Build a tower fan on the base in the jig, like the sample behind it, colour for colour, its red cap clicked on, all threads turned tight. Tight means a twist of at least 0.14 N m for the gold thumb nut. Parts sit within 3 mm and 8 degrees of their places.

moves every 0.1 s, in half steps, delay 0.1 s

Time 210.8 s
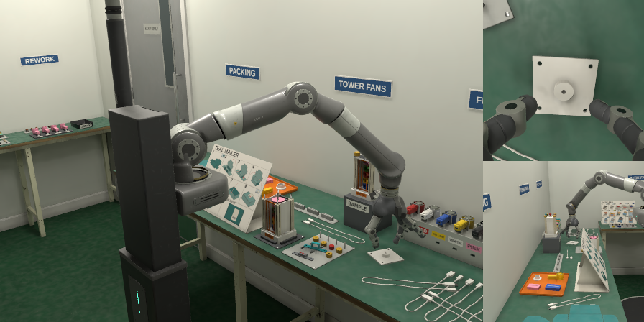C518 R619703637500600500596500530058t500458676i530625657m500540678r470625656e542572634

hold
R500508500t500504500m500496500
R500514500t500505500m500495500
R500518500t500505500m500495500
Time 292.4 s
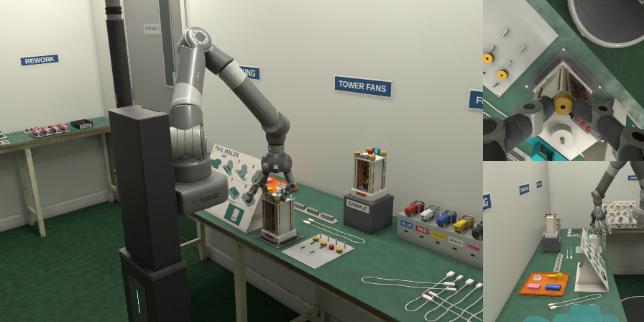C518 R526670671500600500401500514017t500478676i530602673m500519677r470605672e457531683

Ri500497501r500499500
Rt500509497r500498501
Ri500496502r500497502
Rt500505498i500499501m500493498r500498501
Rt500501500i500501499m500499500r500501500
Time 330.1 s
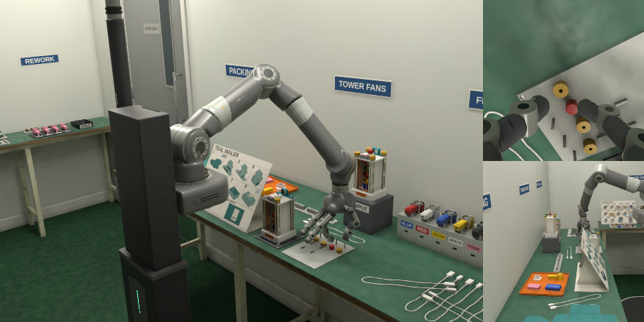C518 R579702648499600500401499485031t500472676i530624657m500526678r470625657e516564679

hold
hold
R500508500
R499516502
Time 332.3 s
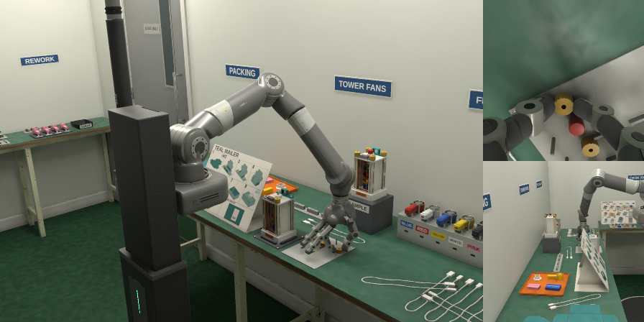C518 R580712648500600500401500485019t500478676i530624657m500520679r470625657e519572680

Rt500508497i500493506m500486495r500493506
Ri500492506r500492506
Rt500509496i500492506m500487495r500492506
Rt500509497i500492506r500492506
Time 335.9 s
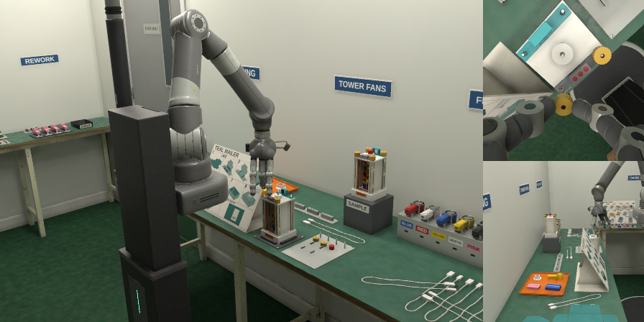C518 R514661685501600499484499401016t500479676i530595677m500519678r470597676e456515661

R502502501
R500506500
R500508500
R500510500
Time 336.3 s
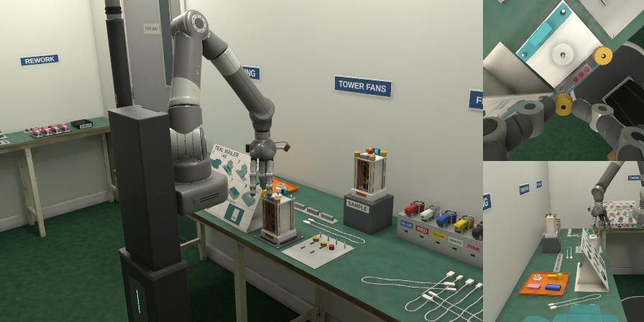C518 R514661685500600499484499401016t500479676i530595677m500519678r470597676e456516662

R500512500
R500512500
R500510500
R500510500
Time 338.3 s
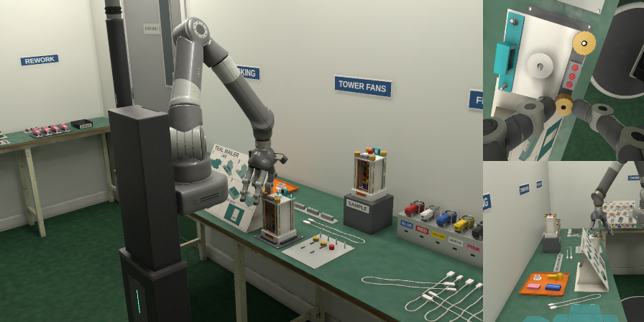C518 R514670686500600500431500428016t500479676i530595677m500519678r470597676e456522672

R498502499500602500500
R498502499500600500500
R498502499500594500500
R500502500500560500500
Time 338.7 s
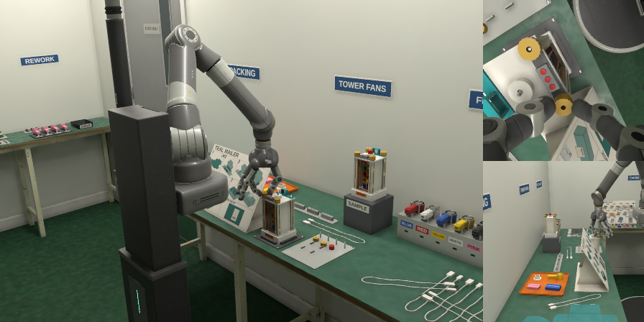C518 R514670686500600500400500496016t500479676i530595677m500519677r470597676e447528680

hold
hold
hold
R498500499t500507497m500491497
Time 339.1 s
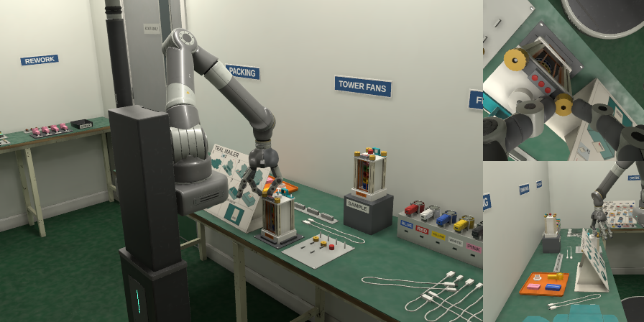C518 R515670686500600500401500513016t500479676i530595677m500519677r470597676e444531684

R498500499500494500500t500502499m500497499e491510508
R498500499500464500500t500499500m500501500e497504503
R498500499500430500500t500498500m500502500
R499500497499412502500t500498500m500503500
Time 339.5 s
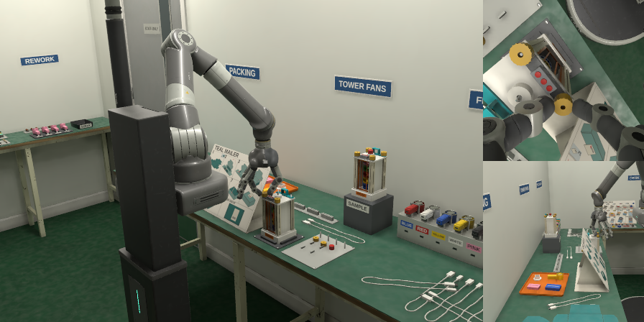C518 R514670686500600500400500501018t500478676i530595677m500519678r470597676e443532684

R501500498499404502500m500502500e547462457
R499500502500398500500m500501500
R499500502501398498500
R500500500500398500500
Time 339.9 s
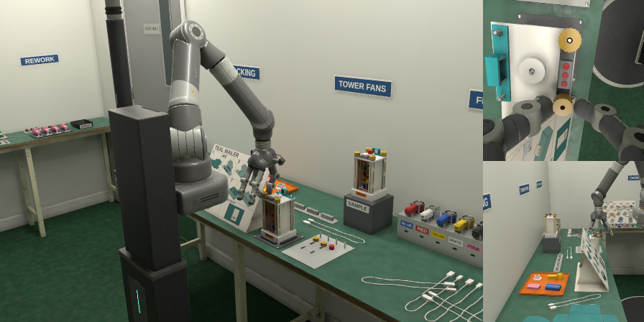C518 R514670685500600500432500427023t500476676i530595677m500522678r470597676e452525676

R500498500500398500500
R500498500500426500500t500499500i500511494r500510494
R501500498500468500500i500517491m500501500r500516490
R500500500i500517490r500516490
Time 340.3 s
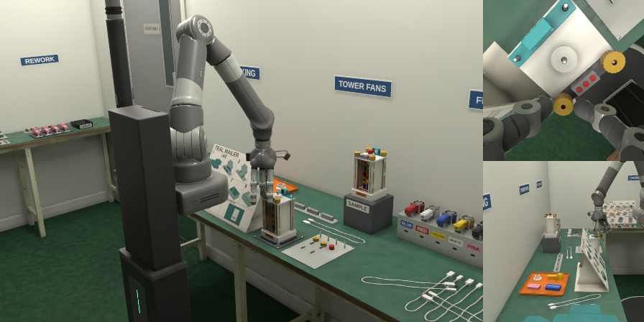C518 R514670685500600500488500401023t500476676i530600674m500522678r470602673e459520669

Ri500514490r500515490
Rt500501500i500513489r500514489
Rt500505500m500496500
hold
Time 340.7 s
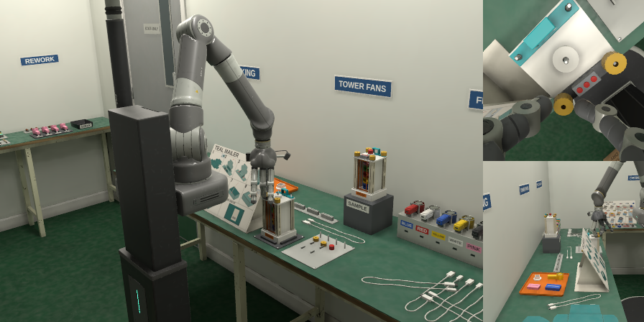C518 R514670685500600500488500401024t500475676i530616665m500522678r470621660e460520668

R500500500499528502500t500505500m500496500
R501500498499570502500t500502499m500498499
R501500498500596500500t500506497i500502498m500493497r500497503
R501500498501602498500t500509496i500498502m500487495r500494505
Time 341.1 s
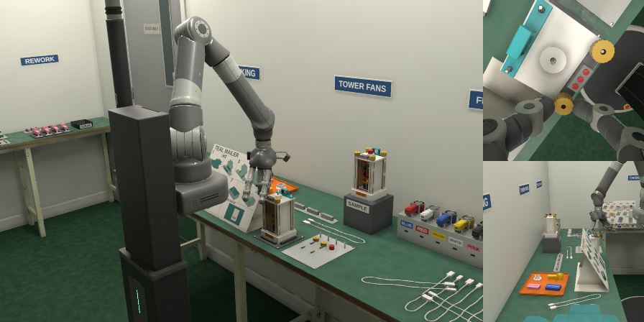C518 R514670685499600500455499411019t500478676i530620661m500520678r470624657e457521671

R501500498500604500500t500510496i500494505r500493506e466522533
R500500500500602500500i500493505m500487496r500492506
R500500500500602500500i500493505r500492506
R499500497500602500500i500495504r500492506
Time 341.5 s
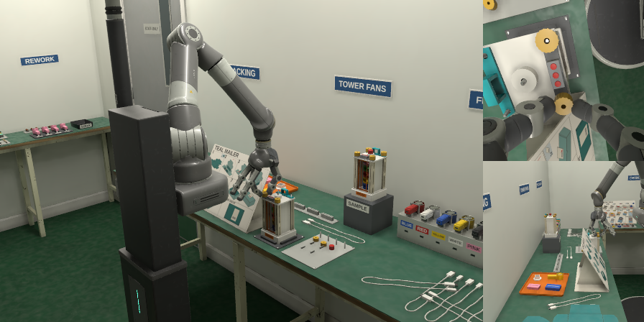C518 R514670686500600500405500470016t500479675i530613667m500519677r470616664e449527678

R501500498500574500500i500494504r500492505
R501500498500532500500i500496503r500492505
Ri500499501r500492505
Rr500492505
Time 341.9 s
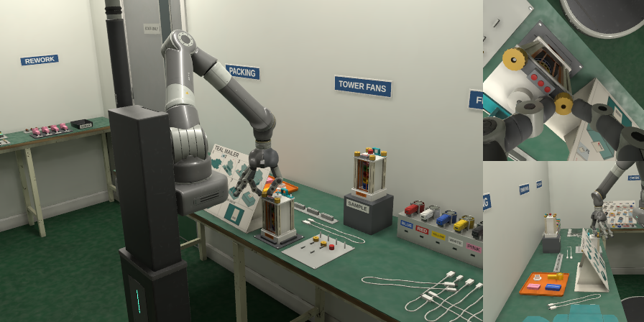C518 R514670686500600500401500514016t500479675i530605672m500519677r470606670e443533685

Rt500509497r500492504
Rt500504499i500499500m500494498r500499500
Rt500499500i500498501m500501500r500505497e492508506
R500500500500478500500t500498500m500502500e489508507
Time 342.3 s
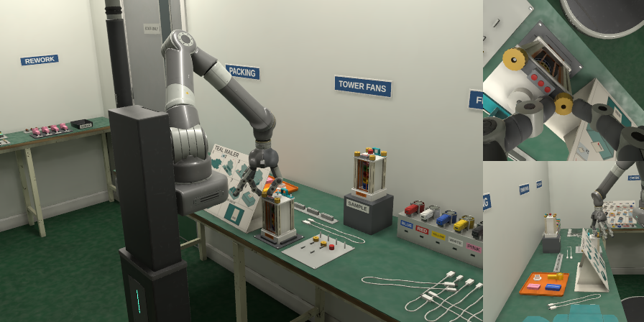C518 R514670685500600500401500513017t500478676i530606671m500519678r470600674e443533685

R498500499500444500500t500498500m500502500
R499500497500422500500
R501500498500408500500i500498501
R500500500500400500500e545462461
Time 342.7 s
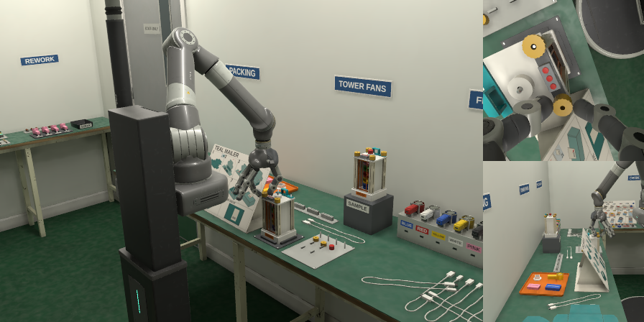C518 R514670685500600500405500468022t500476676i530606671m500521678r470605671e445531682

R499500502500398500500i500501500
R500498500500398500500e545468456
R502498501500398500500i500503498r500504498
R502498501500408500500i500503498
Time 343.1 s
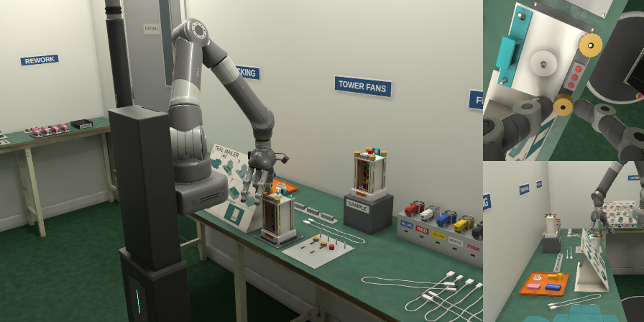C518 R514670685500600500456500410022t500476676i530607671m500521678r470605671e455523674

R500500500500448500500t500499500i500510493m500501500r500510494
R500500500500484500500i500511492r500510493
Ri500509493r500508494
R500500500i500506495r500507494
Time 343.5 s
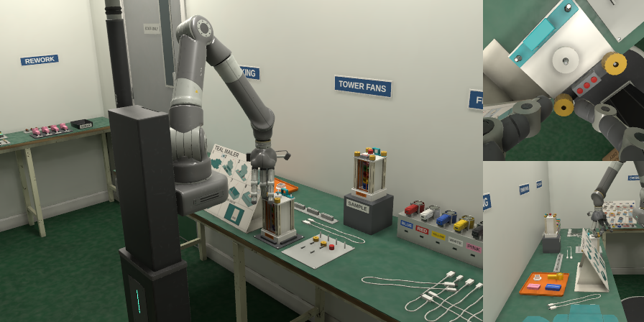C518 R514670685500600500489500401023t500475676i530616665m500522678r470616664e459520669

Rt500505500i500509492m500496500r500508493
R498500499502502501500
R500500500502512501500t500505500m500496500
R500500500500548500500t500502499i500504496m500497499r500501499
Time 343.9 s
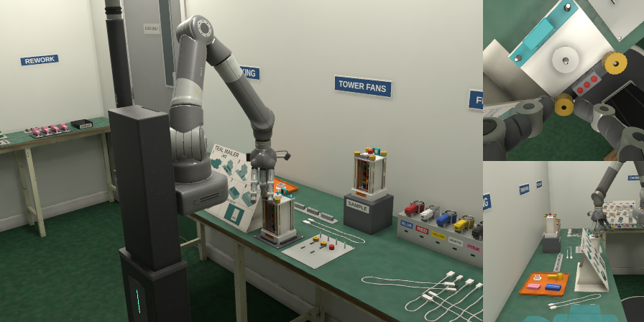C518 R514670685500600500487500401019t500478676i530621661m500521678r470624658e459520669

R500500500500586500500t500505498i500500499m500491497r500495504
R500500500500602500500t500508496i500496503m500486494r500493506
R500500500500602500500i500494505r500492506
R500500500500602500500t500510497i500494504m500486495r500492506
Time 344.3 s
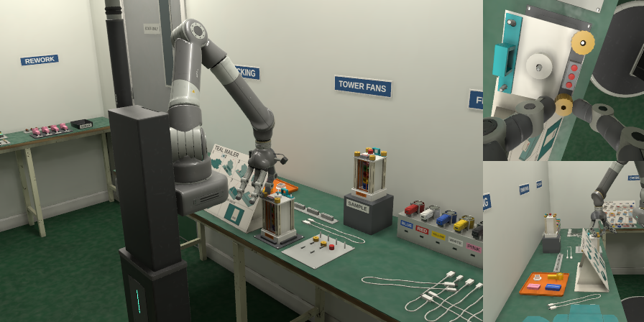C518 R514670685500600500430500429017t500479676i530615665m500519677r470619661e454524674

R500498500500602500500i500496503r500492506
R500498500498602499500i500496502r500492505
R498500499498592499500i500495503r500492505
R498500499500554500500r500492505
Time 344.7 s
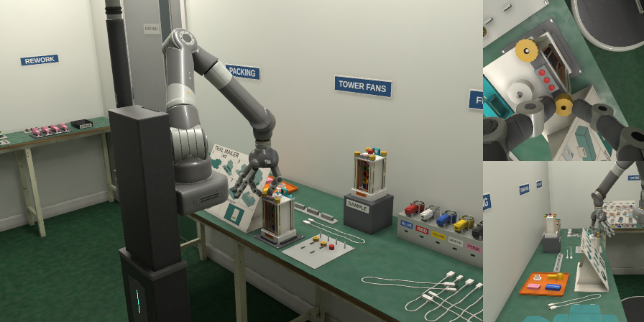C518 R514670685500600500400500499016t500479676i530609669m500519678r470609668e444532683

Ri500494504r500492505
Ri500494503r500492505
Ri500496502r500492504
R500498500500500500500
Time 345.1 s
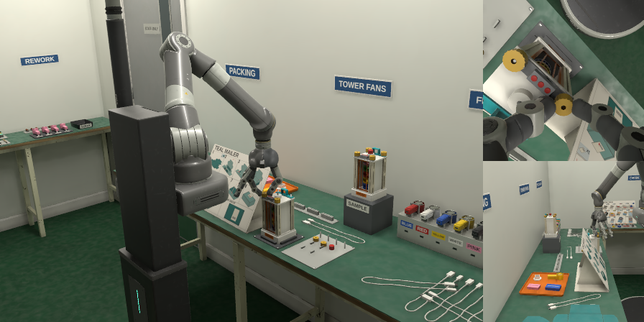C518 R514670685500600500401500514016t500479676i530602673m500519678r470600674e441535686

Rt500507498i500499501m500490497r500498501
Rt500502499i500500501m500497499r500502499
R498500499500490500500t500499500i500501500m500501500r500504498e497502503
R499500497500452500500t500498500m500502500
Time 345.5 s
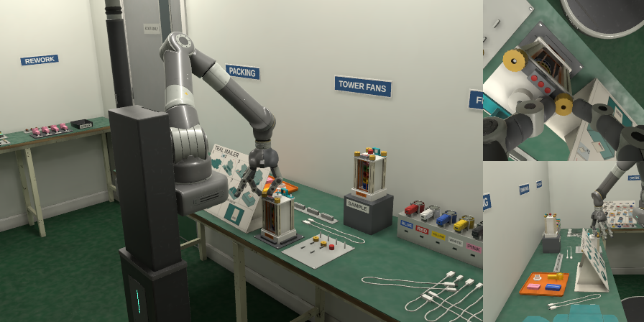C518 R514670685500600500401500513018t500479676i530603674m500519678r470598675e441535686

R501500498500414500500t500497500i500503498m500503500r500502499
R500500500500398500500i500502498
R500500500500396500500i500502498m500501500
R499500502500398500500i500507496r500510494
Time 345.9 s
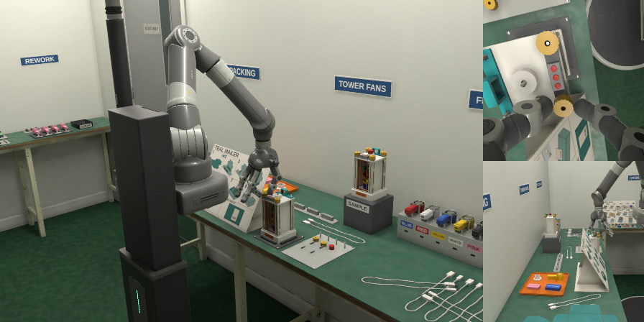C518 R514670685500600500413500451023t500476676i530600675m500522678r470600674e447529681

R500498500500398500500i500515490r500516490
R501498498500398500500i500517489r500516490
R500500500500408500500i500520485m500501500r500513490
R500500500500446500500r500510492
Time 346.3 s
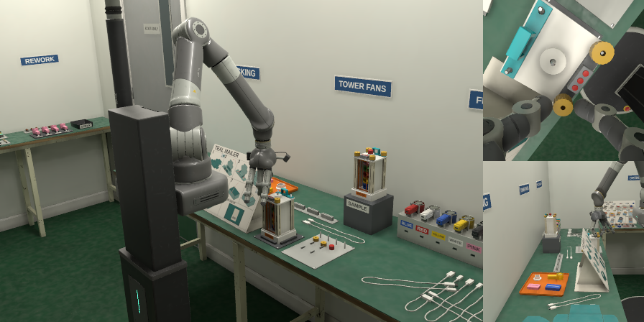C518 R514670685500600500473500404024t500475676i530610669m500522678r470616664e456522673

Ri500509493
Ri500505496
Ri500503497r500502498
Rt500506500m500495500
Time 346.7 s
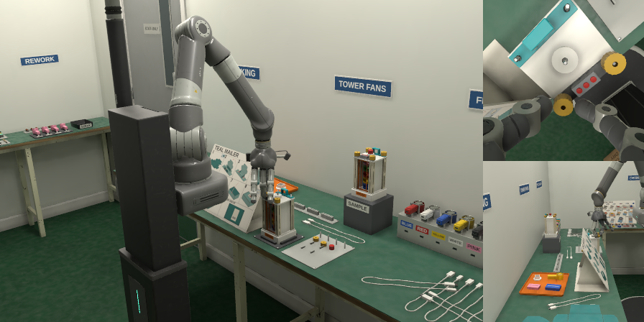C518 R514670685500600500488500401025t500475676i530623659m500523678r470624658e458521670

Ri500502498
R499500502500510500500m500495500
R500500500500548500500t500503498i500503497m500497498r500499501
R500500500500586500500t500505497i500499500m500491496r500495504
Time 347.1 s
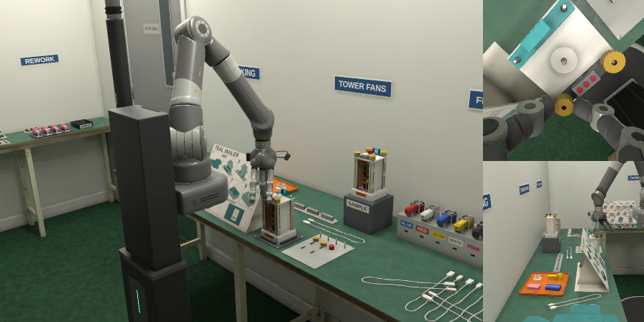C518 R514670685500600500480500402018t500479677i530621660m500520679r470625657e458521671

R500500500500600500500t500508496i500495504m500488495r500493506
R500500500500602500500i500493505m500487495r500492506
R500500500500602500500t500508497i500494504r500492506
R500500500500602500500t500509497i500496502m500486495r500492506
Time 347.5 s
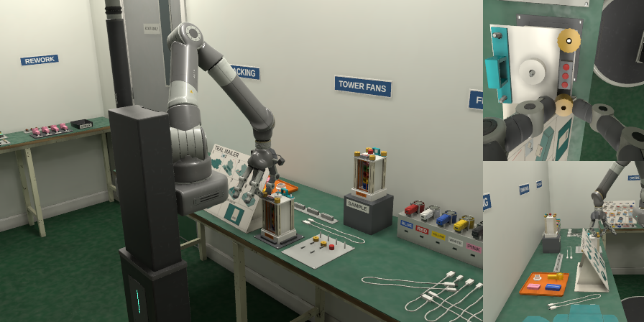C518 R514670685500600500424500435017t500479675i530613667m500519677r470618662e450526678

R500498500500602500500m500487495r500492505
R500498500500592500500i500502498r500492505e464536532
R500500500500554500500r500492505
R500500500500516500500r500492505
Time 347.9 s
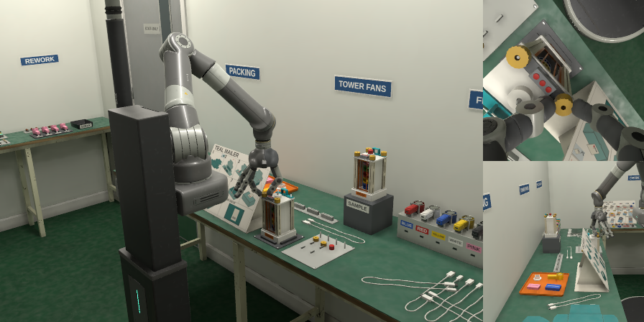C518 R514670685500600500401500511016t500479676i530603673m500519677r470607669e441535687

Rr500492504
R498498499500500500500r500492504
Rr500493503
hold
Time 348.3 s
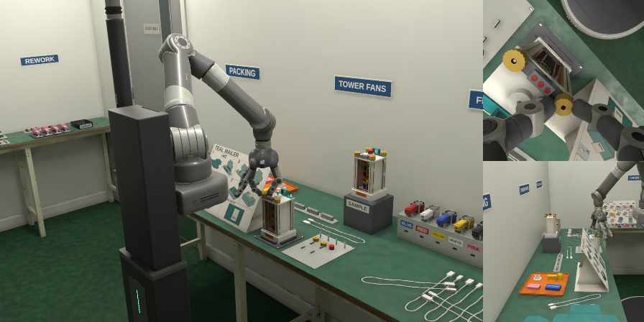C518 R514670685500600500401500514016t500479676i530602674m500519677r470598674e440536687

Rt500507498i500504498m500491497r500499501
Rt500502499i500501499m500497499r500502499e495504502
R501500498500490500500t500499500i500499500m500501500r500503499e495504502
R501500498500452500500t500498500i500499501m500502500r500502499e513484487
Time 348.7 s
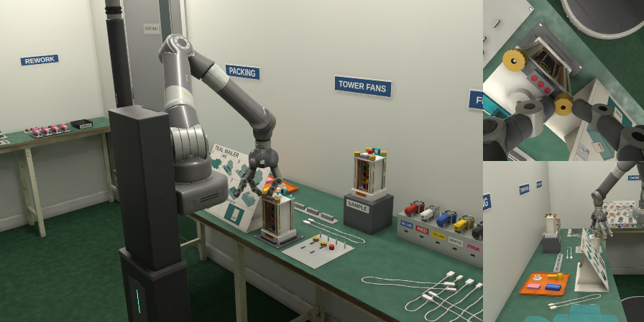C518 R514670685500600500401500513018t500478676i530603673m500519678r470596675e439536688

R501500498500414500500t500498500m500502500
R500500500500400500500
R500500500500398500500t500499500i500503498m500501500r500505497
R500498500500396500500i500510494r500512493
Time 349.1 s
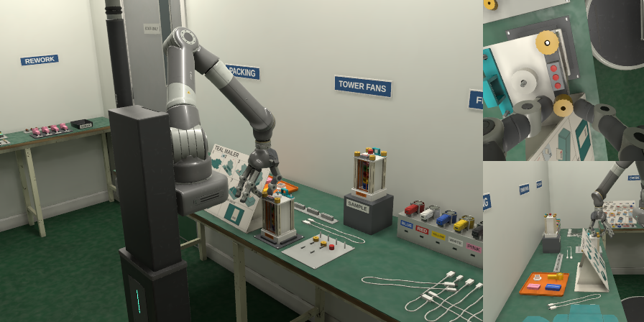C518 R514670685500600500413500451022t500476676i530603674m500521678r470598675e445530682

R500498500500398500500i500512492r500514492
R500500500500398500500i500513491r500512493
R500500500500408500500i500511492m500501500r500511493
R500500500500446500500r500511492
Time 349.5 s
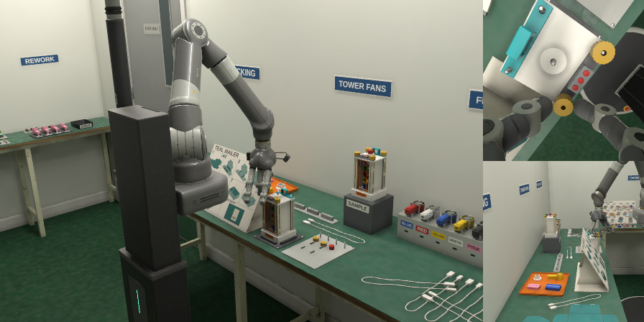C518 R514670685500600500474500404023t500476676i530616664m500522678r470613666e454523674

Ri500506495r500509493
Ri500505496r500506495
hold
Rt500505500i500502498m500496500r500502498
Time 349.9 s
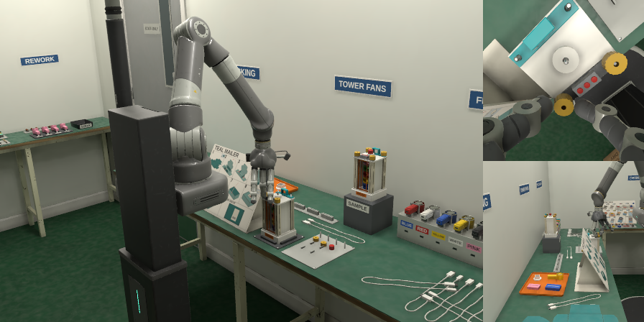C518 R514670685500600500488500401024t500476676i530623658m500523678r470623658e457522671

hold
R500498500500510500500i500502498m500496500
R500498500500548500500t500502499m500498499
R501500498500586500500t500505498i500499500m500492497r500496504
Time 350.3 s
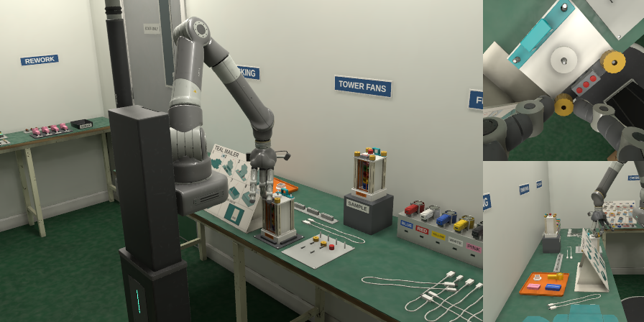C518 R514670685500600500485500401019t500478676i530623659m500520678r470624657e456522672

R501500498500600500500t500509496i500495504m500487495r500493506
R500500500500602500500t500510496i500492506m500487495r500493506
R500500500500604500500t500510496i500493505m500487495r500492506
R500500500500602500500i500496503r500492506
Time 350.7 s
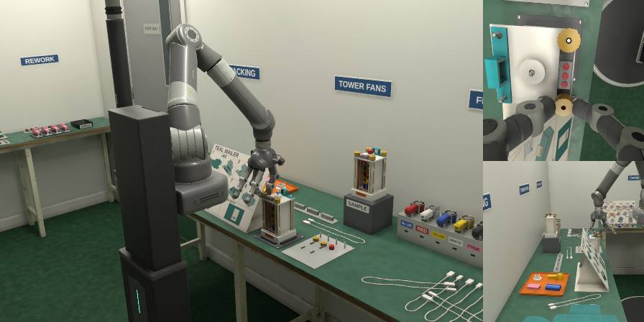C518 R514670685500600500418500443016t500479676i530612668m500519677r470618662e448528679

R501498498500602500500i500499500r500492506
R501498498500592500500i500501499r500492505e464538532
R500500500500554500500i500501499r500492505
Rr500493504
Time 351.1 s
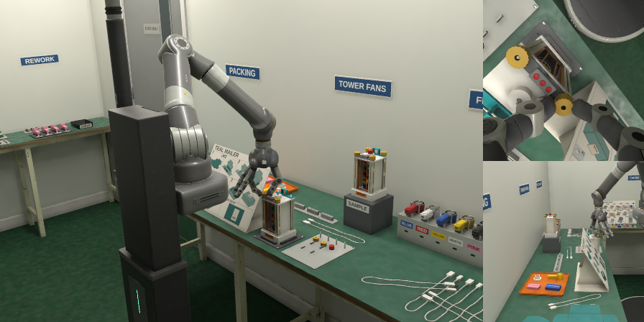C518 R514670685500600500401500511016t500479676i530604673m500519677r470608670e439537688

Rr500492504
hold
Rt500507498i500503498m500490497r500497501
Rt500502499i500501499m500497499r500503499
R499498497500490500500t500499500i500501500m500501500r500505498e494504504
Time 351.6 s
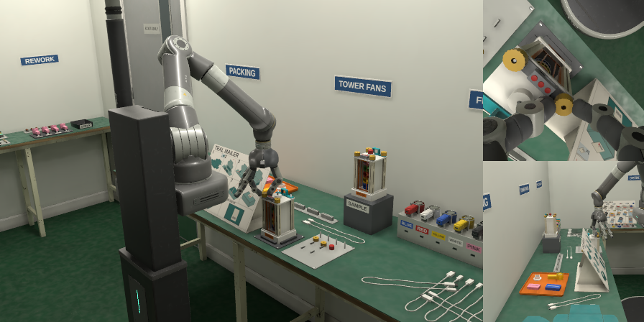C518 R514670685500600500401500513016t500479676i530603673m500519677r470599674e439538689

R499500497500452500500t500498500m500502500e510486491
R501500498500414500500t500498500m500502500
R501500498500400500500
R500500500500398500500t500499500i500502499r500502498
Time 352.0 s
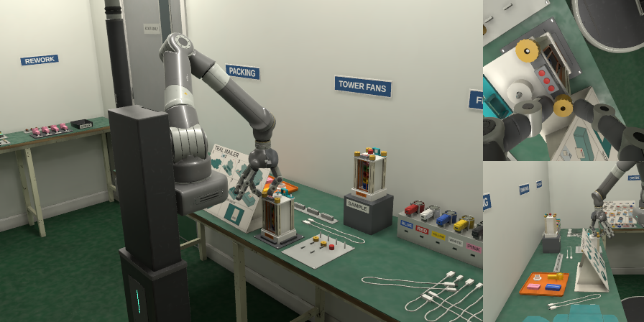C518 R514670685500600500402500478021t500477676i530603673m500521678r470604672e442534686

R499498502500398500500i500504497r500504497
R499498502500398500500i500504497
R500500500500398500500i500504498r500504498
R500500500500408500500i500507496r500510494
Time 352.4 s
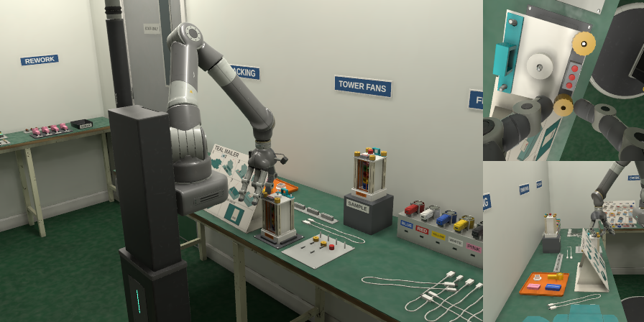C518 R514670685500600500447500415023t500476676i530604673m500522678r470607670e451526677

R500498500500446500500i500514490m500501500r500512491
R500498500500484500500t500499500i500508494r500511492
Ri500512490r500505496
Rr500505496
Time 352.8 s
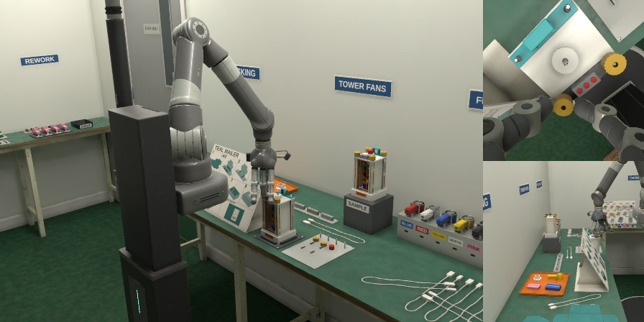C518 R514670685500600500489500401023t500476676i530614666m500522678r470618663e456522673

Rt500505500i500510491m500496500r500504496
Rr500503497
R500502500502510501500t500505500m500496500
R500502500502548501500t500502499i500505495m500497499r500503497
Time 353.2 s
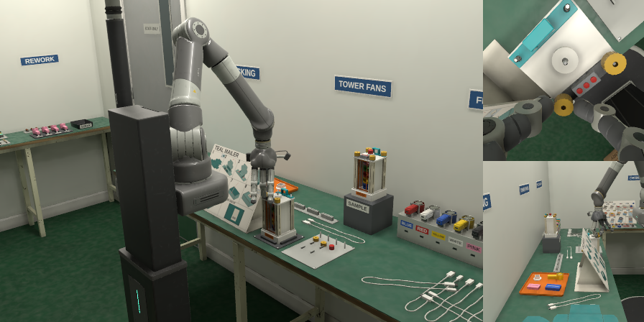C518 R514670685500600500488500401020t500478676i530619662m500520678r470621660e455522673

R501500498500586500500t500505498i500503498m500491497r500501499
R500500500500600500500t500508496i500498501m500486494r500496503
R500502500500602500500t500509496i500494504m500487495r500493505
R500500500500602500500t500510496i500492506m500486495r500493505
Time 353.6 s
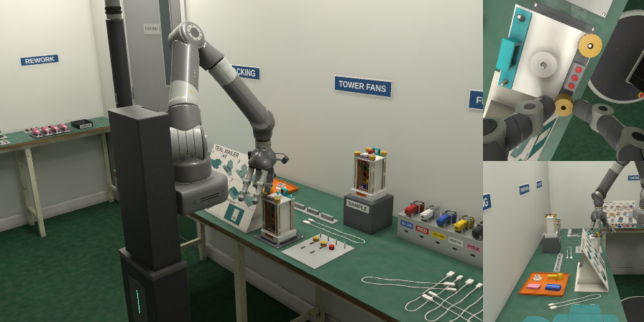C518 R514670685500600501438500421017t500479676i530619662m500519677r470618663e450526678

R500500500500602500500t500510497i500492505r500496503
R500500500500602500500i500492505r500499500
R500500500500592500500i500492505r500501499
R500500500500554500500i500492505r500501499
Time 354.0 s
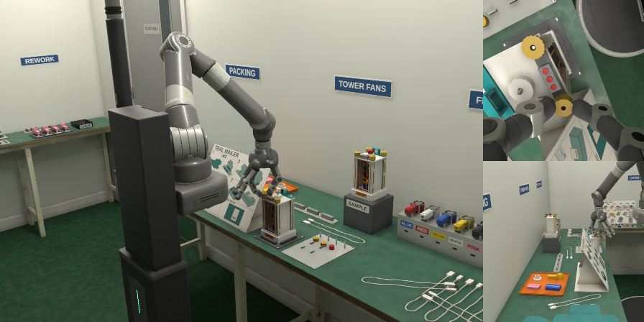C518 R514670685500600500401500489016t500479676i530609669m500519677r470607671e440536687

R500500500500518500500i500492505
R501500498i500493504
hold
hold
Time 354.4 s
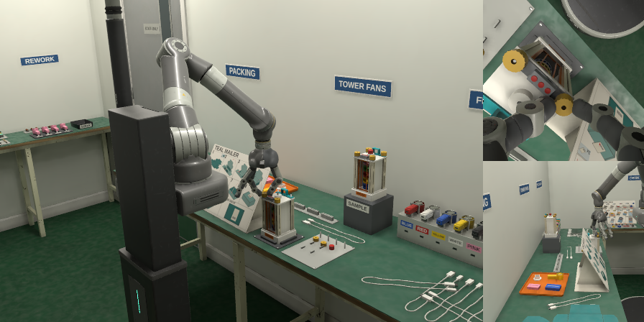C518 R514670685500600500401500514016t500479676i530600674m500519677r470603673e437540690

hold
hold
R499500497
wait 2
Rt500509497i500498500m500487495r500506496
Rt500504499i500499500m500494498r500502499
R501500498499492502500t500499500i500501500m500500501r500501500
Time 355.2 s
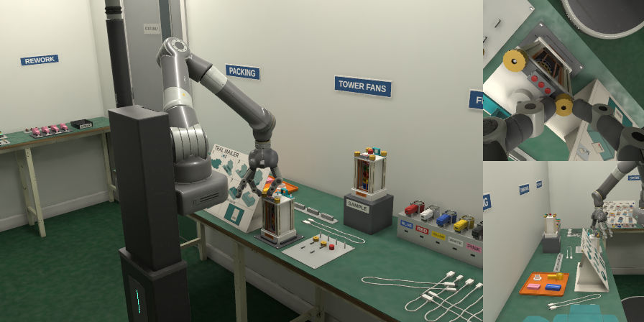C518 R514670685500600500401500513016t500479676i530597676m500519677r470604673e437539690

R501500498499456502500t500498500m500502500
R500502500500418500500t500497500m500502500r500499500
R500500500500400500500r500499501e542452459
R500498500500398500500i500503498m500501500r500503498
